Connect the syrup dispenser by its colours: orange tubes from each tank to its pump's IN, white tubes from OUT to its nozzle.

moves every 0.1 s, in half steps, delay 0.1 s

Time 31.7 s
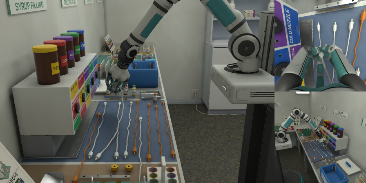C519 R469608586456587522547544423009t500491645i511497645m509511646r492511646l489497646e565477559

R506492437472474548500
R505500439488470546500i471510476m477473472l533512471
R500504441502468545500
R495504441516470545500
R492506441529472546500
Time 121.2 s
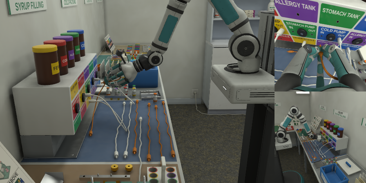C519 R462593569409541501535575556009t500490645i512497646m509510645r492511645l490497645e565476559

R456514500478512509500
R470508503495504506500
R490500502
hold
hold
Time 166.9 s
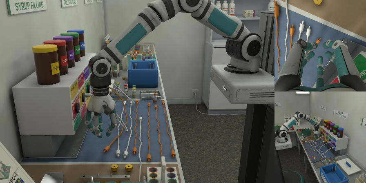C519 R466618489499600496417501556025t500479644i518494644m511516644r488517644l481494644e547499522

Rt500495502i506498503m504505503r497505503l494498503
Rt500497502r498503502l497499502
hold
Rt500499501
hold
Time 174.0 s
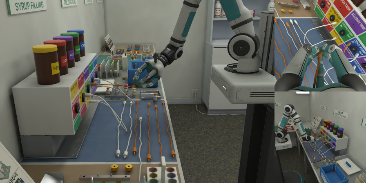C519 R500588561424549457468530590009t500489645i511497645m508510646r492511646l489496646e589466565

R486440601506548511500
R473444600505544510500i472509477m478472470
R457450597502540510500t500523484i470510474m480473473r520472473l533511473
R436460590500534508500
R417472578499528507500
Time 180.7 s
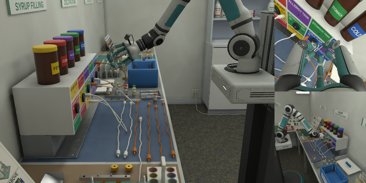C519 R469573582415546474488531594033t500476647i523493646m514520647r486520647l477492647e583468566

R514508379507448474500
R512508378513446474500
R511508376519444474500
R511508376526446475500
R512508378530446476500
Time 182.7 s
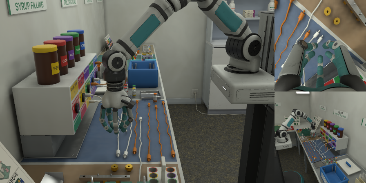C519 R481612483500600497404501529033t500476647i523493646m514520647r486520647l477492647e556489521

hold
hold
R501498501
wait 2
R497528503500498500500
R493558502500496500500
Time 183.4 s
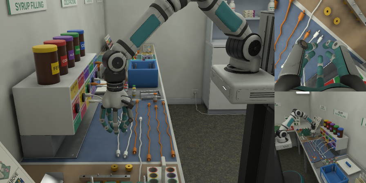C519 R480612483500600496404501529033t500476647i523493646m514520647r486520647l477492647e556489521

R492570500500494500500
R492566500499494501500
R496560502
R499550501
R501536501
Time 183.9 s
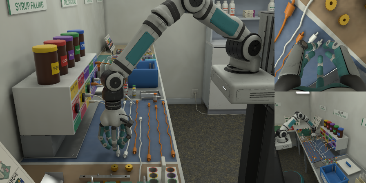C519 R478631483500600496403501526033t500476647i523493646m514520647r486520647l477492647e547501517

R501524501
R503512503
R504502501l499500500
R513502501
R520500502l498500501
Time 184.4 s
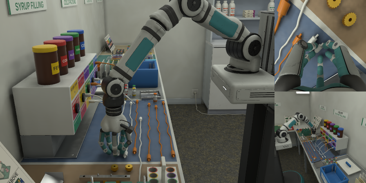C519 R479635483500600496403501526033t500476647i523493646m514520647r486520647l478492646e547502517

R517498502
R510498501
R503500503
R500502503
R500504503
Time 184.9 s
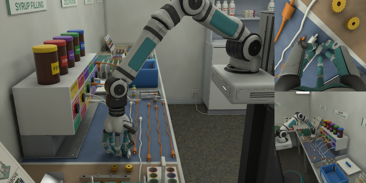C519 R481636483500600496403501526033t500476647i523493646m514520647r486520647l476492647e547501517

R501504501t500502500i499500501m499498500r502497500l502501500
Rt500501499i500499500m499499499r501498499l501500499
R503502500t500503499i496501499m497496498r503496498l505501498
R501502499m498497498l504501498
R501500499497500500500
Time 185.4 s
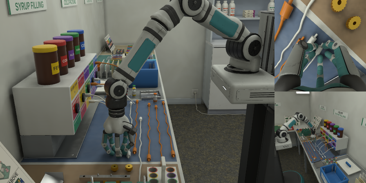C519 R481636483500600496403501526027t500478646i522493646m512518646r488517646l479493646e547502517

R503496503484500499500
R503492506469500498500
R502488510462498497500
R499486510459500497500
R499488510459500497500
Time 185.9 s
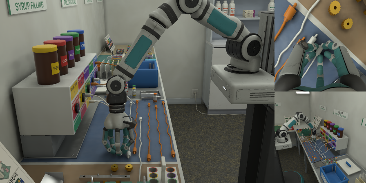C519 R481634483502596471403509524025t500478646i522494646m512516645r489516645l479494645e546499524

R502492510460500499500
R502494510462500497500
R500494508460500496500t500501500i498500499r501499500
R499494510459500497500m499499500
R500494508467500500500t500500501i500500501m501501502r499502502l498500502
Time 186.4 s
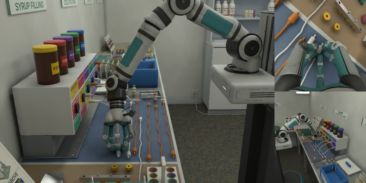C519 R481633485504579438404519519024t500479646i520494645m512516645r489515645l481494645e540503535

R502496504483500501500t500501500i499500500m500500501r500500501l500500501
Rt500499500i501500501m501502501r498502501l499500501
Rt500499500m501501500
Rt500500501m500500501r500500501
R502496507486500498500i500500501r501500500
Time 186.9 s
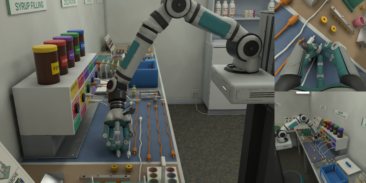C519 R481632485503574433404521518027t500479646i520494646m513518646r487517647l480494646e539505537

R502496510467500497500t500502499i496501499m498497499r503496498l503501499
R501496514457500499500t500502500i498500500m499498500r501498500l501500501
R501496514457500499500t500505500i496501500m497496500r502496500l504501501
R502496510472500498500i496501501r502497501
R503498503487500499500t500505500i496502500m497496500r503496500l505502500
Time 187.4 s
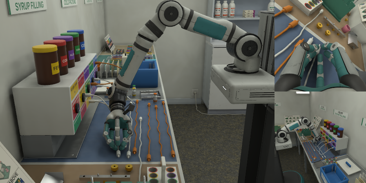C519 R481631487505551414404527511019t500483647i518494647m511515647r490514647l482494647e534513543

Rt500505500i495502500m497495500r503496500l506502500
R501498501t500505500i494502500m497495500r503496500l506502500
Rt500505500m497495500r503496500l506502500
Rt500505499i494502499m496495499r504495499l506502499
Rt500506500i492502501m495494501r504494501l508502501
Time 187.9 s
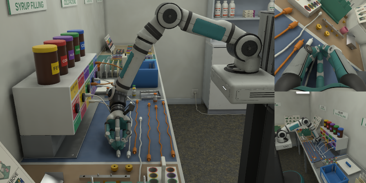C519 R481631487505548413404527510006t500489647i512496648m507509648r493509648l488496648e533515544

R501496501t500506499i492503501m495493501r505493501l509503501
Rt500504498i491503498m495493498r505493498l509503498
R501494501t500508496i488504494m492489495r507490495l512504495
R501492501r507490494l512504494
R501488501
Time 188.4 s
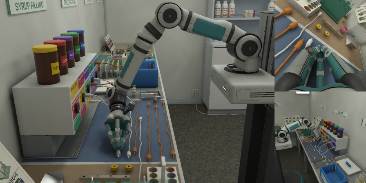C519 R481630487505548413404527510003t500490648i510497651m506508652r494508651l490497651e533515544

R503482500m494490494
R504474501i490504495r506491495
R503468503t500507496l511504495
R500470503m493491495
R501484501i491504494l510504494
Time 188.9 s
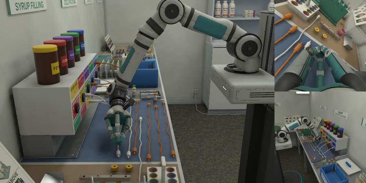C519 R481624487505548413404527510003t500491648i510497651m506508651r494508651l490497652e536510544

Rr507491495
R501498501t500506496i491503495
Rl509504495
Ri491503495
R503496503501500501500i492504495m494490495l509504495
R501492499514500502500t500501498i497502497m497495497r503495497l503502497
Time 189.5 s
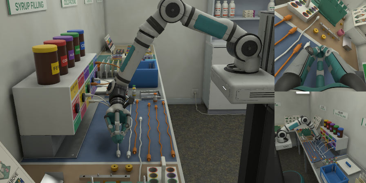C519 R481624486505548413404527510003t500491648i510497650m506508651r494508651l490497651e536509544

R503484494531500502500t500489499i510498498m506506498r494506498l490498498
R505480488548500501500t500479499i520495497m512516496r488516496l479495496
R505478488561500502500t500480499i521495497m515519497r487518496l479495496
R502480489564500505500m510514497r490514497l484495498
R501482490561500505500i507497500r495508500l493497500
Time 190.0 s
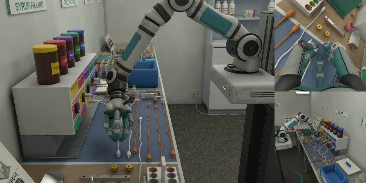C519 R481621485504578438404520519038t500471646i527492647m517521648r484520647l473492646e547494535

R501484493557500503500r498503500
R501486493557500503500i500499500m500501500r500501500
R502488491557500503500t500499500r501500500
R501490493545500504500t500503500i496501500m497497500r503497500l504501500
R500492497533500503500i496501500r503496500l505501500
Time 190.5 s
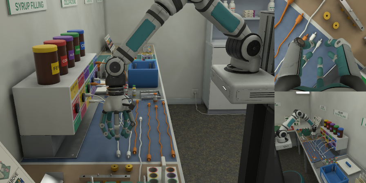C519 R481618483501599485403504525047t500468646i531490647m519525647r482525647l468490647e553491522

R501496501518500501500i496501500m497496500r503496500l505501500
Rt500504501i495501500m497497500r502497500l506501500
Ri495501500l504501500
R503498503t500504501
Rt500504498i493502497m496494497r504494497l507503497
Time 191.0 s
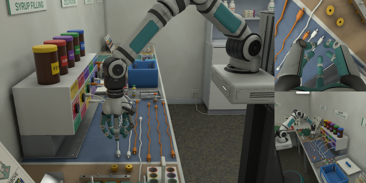C519 R481618483500600497403501526035t500473647i525492647m515520647r485520647l476492647e554492520

Rt500502500i499500500m500499500r500499500l501500500
Rm500501500r500501500
hold
hold
Ri501500500l499500500
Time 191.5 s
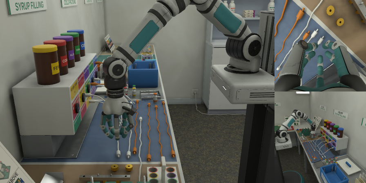C519 R481618483500600497403501525033t500476647i523492647m514520646r486520646l477492647e554492520

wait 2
R503532500500496500500
R504564498500492500500
R504574498
R504562498
R504544501
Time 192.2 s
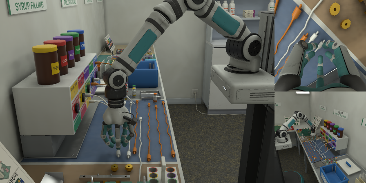C519 R481630483501600497402501522033t500476647i523492647m514520646r486520646l477492647e548500517

R503524503
R501512501
R501508501t500503499m500499500r500499500l502501500
R501504501500498500500t500502499i499501500l502501499
R503502500t500503499i497501499m498497499r502497499l504501499
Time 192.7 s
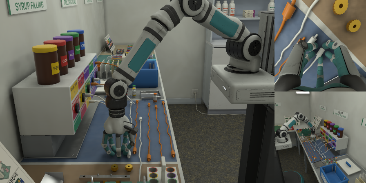C519 R481636482500600497402501522032t500477647i523492646m514520646r486520646l477493647e547502516

Rt500502499l503501499
R503500500497500500500i497501499l503501499
R502496504484500499500
R502492507470500497500t500501500
R502488510463502496500
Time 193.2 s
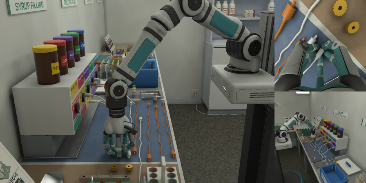C519 R481636482501599489402503521026t500479645i520493645m512517645r488517645l481494645e546501519

R502486510460500496500r500499500
R499488510460500496500t500501500i499501500m500499500r501499500
R499490510460500496500
R500492508460500496500m499499500l501501500
R502494510460500496500t500498501i501500501m500501501r499500501l499500501
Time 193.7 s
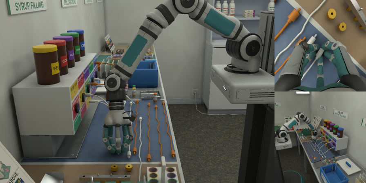C519 R481633483505589454403514518024t500481646i520494645m512516645r488517646l481494645e543501530

R500496511460500496500
R500494511460500496500t500500501
R500494511459500497500t500500501
R500496511459500497500t500503499i497501499m498497499r503497498l503501499
R500498511460500496500t500502500i500500501m500499501r501499500l501500501
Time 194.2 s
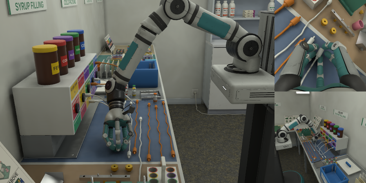C519 R481632485507566425403523511026t500480647i520494646m512517646r487517647l480494646e536510540

R502498510465500497500t500505500i497501501m498497501r503497501l504501501
R502498507477500498500i497501501m498497501r502497501l504501501
Rt500505500i495501500m497496500r503496500l506502500
Rt500505499i494502499m496495499r504494499l506502499
R501498501t500505500i494502500m496495500l506502499
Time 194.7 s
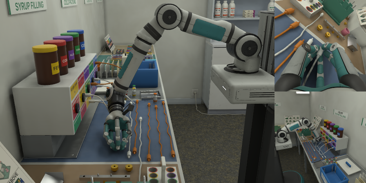C519 R481631486508549413404527506016t500486647i516495647m509513647r490514647l485495648e533516544

Rt500501500i497501500m499499500r500499500l501501499
Rt500507496i491503495m494491494r506491494l511504494
R501496501t500516489i479507484m486481483r514481484l522508484
Rt500523483i469510474m480472473r520472474l532511474
Rt500524482i469510473m480472471r520472472l533511472
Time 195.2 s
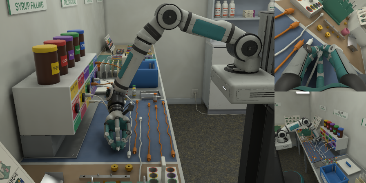C519 R481631486508549413404527506010t500489646i512496646m508511646r493511646l488496646e533516544

R503494503i470509475l531511474
R503492503r518472474
R501486501r518473474
R501480501m481472472
R501472501
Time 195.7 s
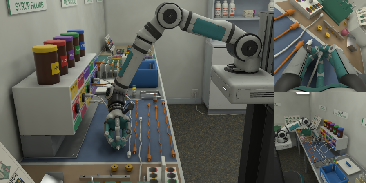C519 R481629486508549413404527506009t500489645i512497645m507511646r493511645l489496645e534514544

R501466501
R501472501
hold
hold
hold
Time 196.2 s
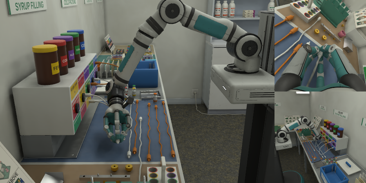C519 R481624486508549413404527506009t500489645i512497645m507511646r493511645l489496645e535510544

R503468494499498504500
R502436486500496508500
R503402479499494513500m481471472l530512475
R503384473498494517500
R502374472498494520500
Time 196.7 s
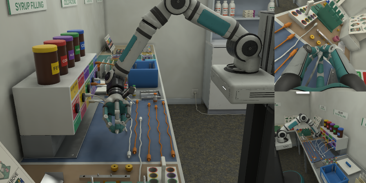C519 R481605481507549413402518502009t500489645i512497645m507511646r493511645l489496646e543497542

R502376472501498517500
R502390474516514504500
R505406477532534492500
R504416481534548490500
R502424486529556492500
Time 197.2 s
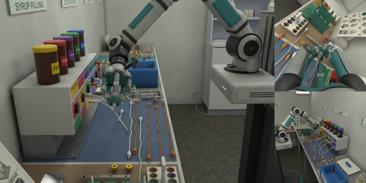C519 R481580475493562422403513520009t500489645i512497645m507511646r493511645l489496646e561479539

R500432492522560493500
R493442502511562497500
R488452510504564498500
R482472519503564503500
R477508533505566513500m481471471r517472475l529513476
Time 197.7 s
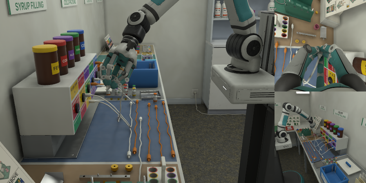C519 R477565475457573446430512571009t500489645i512497645m507511646r493511645l489496645e585466538

R473540544509562522500
R473558544517550532500
R475564539517542535500
R476560529500542530500
R478556524482544522500
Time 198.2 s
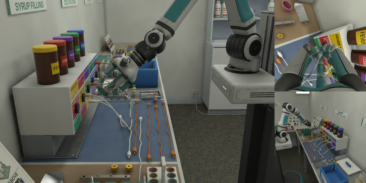C519 R469576486422561482472492596009t500489645i512497645m507511646r493511646l489496646e584467533

R478560521471542522500
R474568519461540527500
R469576515457536529500
R462590511464526521500
R459596509476518514500
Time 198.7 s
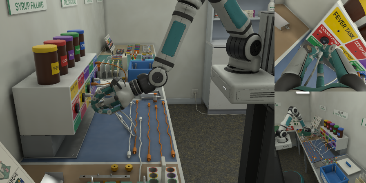C519 R460594490408538498506521598009t500489645i512497645m507511646r493511646l489496646e566480520

R465580508489510506500
R476554505
R489526503500502500500
Ri470508475m481470470
hold
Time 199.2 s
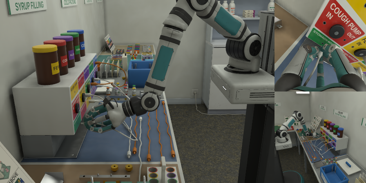C519 R453610491406535501512529595009t500489646i512497645m507511646r493511646l489496646e552497513

hold
hold
hold
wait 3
R503496503
hold
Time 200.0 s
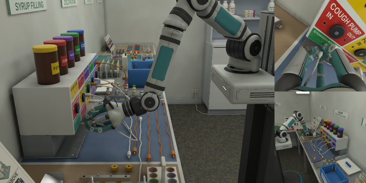C519 R453610491406535501512529595009t500489646i512496645m508511646r493511646l489496646e552497513

hold
hold
R499496501500502500500
R494496500499504499500t500524482m480470469l528513477
R492498500499504499500
R492498500
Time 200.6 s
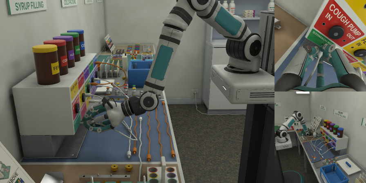C519 R452610491407535503514529595009t500489646i512496645m507511646r493511646l489496646e552497513

R490496502
R492496503
R492498503
R492498503
R492498503
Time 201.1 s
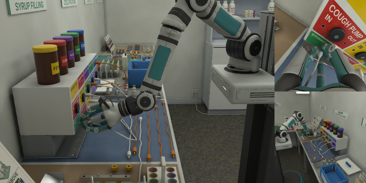C519 R449610491407536503514529595009t500489645i512496645m507511646r493511646l489496646e551498513

R489498503
R501498501
R506498503
hold
hold
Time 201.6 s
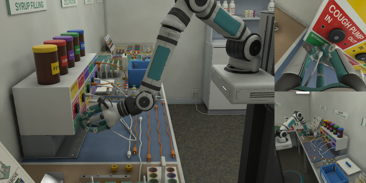C519 R449610491407535503514529595009t500489645i512496645m507511646r493511646l489496646e551498513

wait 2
R497498503
R492498503
R483498503
R478498504i471508477l528513478
R475498504
R473498502t500523483i470509474m481472472r519473473l532511472
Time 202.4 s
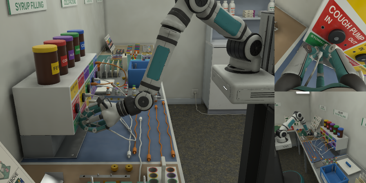C519 R447610491407536503514529595009t500489645i511497645m507511646r493511646l489496646e550499514

R479498502500500500500
hold
hold
R492498503t500512492i483505489m489484488r511484488l518506488
R504498504500500500500t500500501i499500500m500499500r500499500l501500500
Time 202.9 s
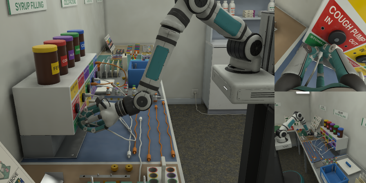C519 R447610491407536503514529595009t500489645i512497645m507511646r493511645l489496645e550499514

R507496504t500499500i501500500m500501500r499500500l499500500
R509496502r500501500
R511498502i500500499m500500499r500500499l500501499
R520496502t500500499i500500499m500500499r500500499l500501499
R528492502t500496499i504499499m503504499r497503499l496499499
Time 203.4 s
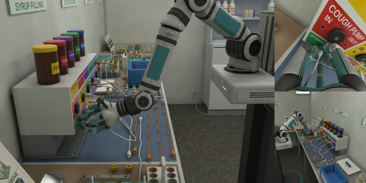C519 R449610492407536503514528595014t500486646i514496646m508513646r492513646l486495646e551498514

R534488501t500490500i509497500m506507500r494508500l490497500
R538480503t500489500i509497501
R537476501t500493501r496505501
R524482500i503499501
Ri501499501
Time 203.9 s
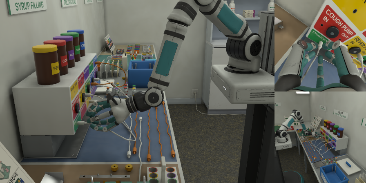C519 R458606491407536503514529595033t500475646i523493646m514520646r486520646l477492646e556492513

hold
hold
R510476504520488496500
R520452508542474493500
R526434522563462490500
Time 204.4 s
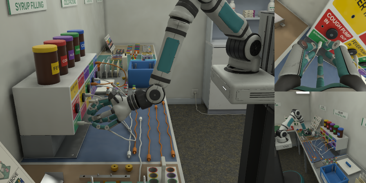C519 R459603491407538501509518598033t500475647i523492647m514520646r486520646l476492646e558491514

R530430536577452490500
R529436548585448491500
R525446558586448492500
R521456563588448494500
R517462564588446494500
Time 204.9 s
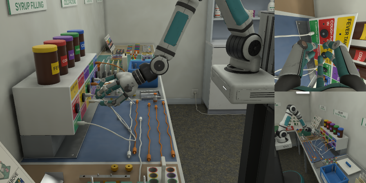C519 R467586504413549492461443572033t500475647i523492647m514520646r486520646l476492646e575471532

R514470567585446494500
R513474569583444495500
R511478567583442492500
R511480567576444489500
R511480570546462474500
